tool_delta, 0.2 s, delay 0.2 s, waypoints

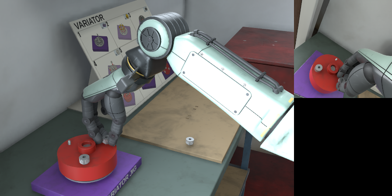R -86 386 621, 0 100 0, -84 0 55, 10, tips 20 42 149, 31 70 150, 8 72 150, -13 49 78. Camera 1278, 0 43 90, 100 0 0

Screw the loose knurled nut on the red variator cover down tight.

R501501500499500560490t502520493i498492498m499489495r500500495
